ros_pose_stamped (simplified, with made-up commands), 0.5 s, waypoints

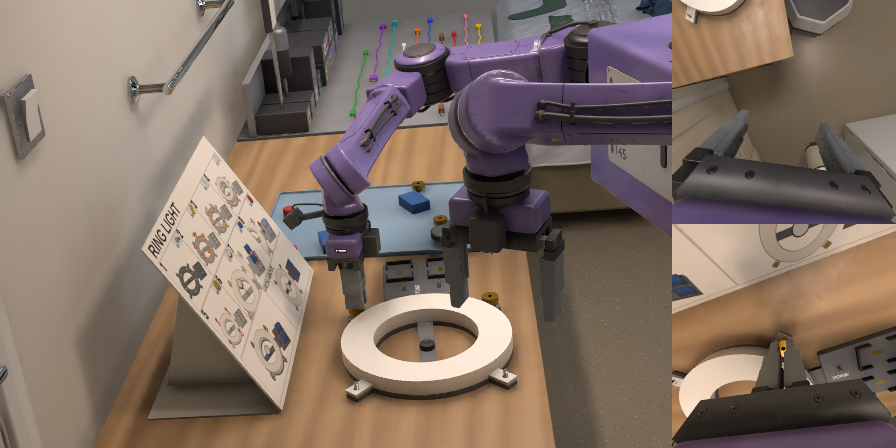R 521 -177 44, 0 0 -100, -46 -89 0, 9. L 472 328 281, 0 0 -100, -72 69 0, 94. Base. Camera 855 1316 868, -19 -89 -41, -96 26 -12
right_pose: {position: {x: 0.5206, y: -0.1771, z: 0.0438}, orientation: {x: 0.972, y: -0.237, z: -0.002, w: 0.001}}
right_gripper: {position: 0.0090}
left_pose: {position: {x: 0.4720, y: 0.3281, z: 0.2810}, orientation: {x: 0.392, y: -0.920, z: 0.000, w: 0.000}}
left_gripper: {position: 0.0940}
base: {forward: 0.0000, left: 0.0000, turn_left: 0.000}

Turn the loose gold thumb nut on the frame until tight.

right_pose: {position: {x: 0.5211, y: -0.1764, z: 0.0440}, orientation: {x: 0.945, y: 0.328, z: -0.002, w: -0.002}}
right_gripper: {position: 0.0095}
left_pose: {position: {x: 0.4720, y: 0.3283, z: 0.2809}, orientation: {x: 0.392, y: -0.920, z: 0.000, w: 0.000}}
base: {forward: 0.0000, left: 0.0000, turn_left: 0.001}
